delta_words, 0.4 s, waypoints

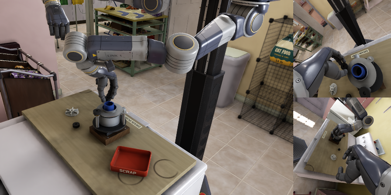R -313 295 928, 0 100 0, 53 0 -85, 16, tips 17 25 107, 17 68 108, 6 43 74, -10 40 66, -22 39 60. L -114 423 732, 0 100 0, -52 0 -85, 20, tips 15 -29 125, 24 -65 125, 6 -64 125, -10 -40 66, -21 -39 59. Base. Camera 567, 4 49 87, 100 -7 0

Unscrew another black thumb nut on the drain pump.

R right 2 up 1 near 2 tipaway 0t500499500i500499500m500500500r500500500l500500500 L right 3 down 1 near 2 ccw 51 close 17t502488497i499504499m500504499r500500497l500500497 B500500500
